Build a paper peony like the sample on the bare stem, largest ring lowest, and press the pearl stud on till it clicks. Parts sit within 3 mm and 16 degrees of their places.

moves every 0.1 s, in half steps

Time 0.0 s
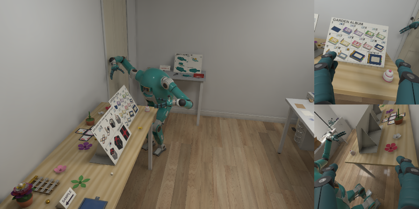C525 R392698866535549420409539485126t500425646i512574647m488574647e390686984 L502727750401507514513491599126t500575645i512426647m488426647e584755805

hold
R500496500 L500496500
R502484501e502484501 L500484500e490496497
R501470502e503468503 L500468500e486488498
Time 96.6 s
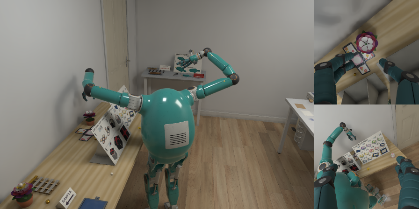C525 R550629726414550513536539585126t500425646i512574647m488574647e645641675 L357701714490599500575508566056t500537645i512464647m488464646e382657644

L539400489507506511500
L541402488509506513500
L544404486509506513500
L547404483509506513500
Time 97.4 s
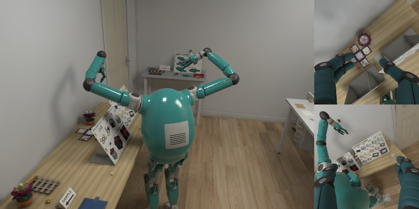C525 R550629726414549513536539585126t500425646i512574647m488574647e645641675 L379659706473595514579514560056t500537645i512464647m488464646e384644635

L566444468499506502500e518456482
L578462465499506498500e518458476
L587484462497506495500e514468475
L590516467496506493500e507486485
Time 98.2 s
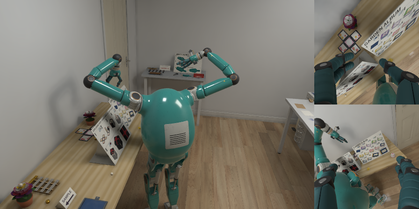C525 R550629726414550513536539585126t500425646i512574647m488574647e645641675 L415668696481597512585510552055t500537645i512464647m488464646e388636629

L565588501494506492500
L560590503494506492500
L557590505492506491500
L555592504493506489500
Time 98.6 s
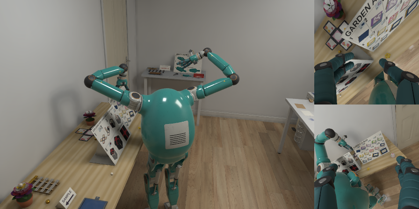C525 R550629726414550513536539585126t500425646i512574647m488574647e645641675 L428688696486599507587509548055t500537645i512464647m488464646e387638636

L555592504493504489500e500510542
L555592504492504491500e504508549
L555590504494506492500e503518557
L553592504496506493500e504526562
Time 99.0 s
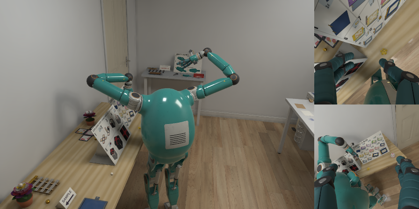C525 R550629726414550513536539585126t500425646i512574647m488574647e645641675 L441709697492600503590506544055t500537645i512464647m488464646e387641648

L553592504498506493500
L553592504498504493500
L553590504498504493500
L553590504500504494500
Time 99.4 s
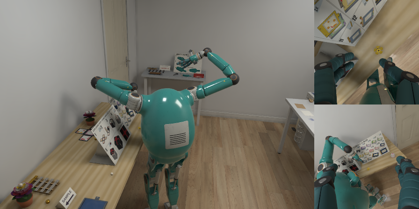C525 R550629726414550513536539585126t500425646i512574647m488574647e645641675 L453730698497600500591503541055t500537645i512464647m488464646e390649664

L553588504500504494500e523552570
L548578502499504496500e527548563
L539566501
L529548502501502498500
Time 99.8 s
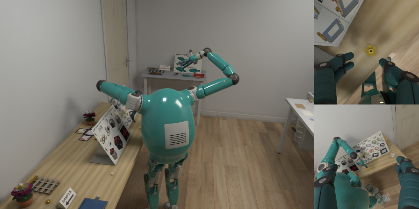C525 R550629726414550513536539585126t500425646i512574647m488574647e645641675 L463746699499600500592501539055t500537645i512464647m488464646e396661678

L518532501
L508516500
hold
L500500500
hold
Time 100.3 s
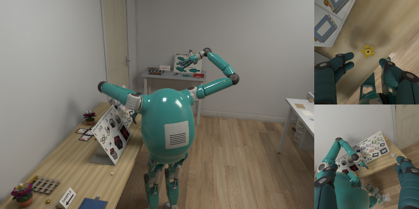C525 R550629726414550513536539585126t500425646i512574647m488574647e645641675 L465749699500600500592500538055t500537645i512464647m488464646e397664681

L500504500t500495500i500505500m500505500
L503524503
L505546504t500500501i500501500m500500501
L503554503500498500500t500496500i500503500m500503500
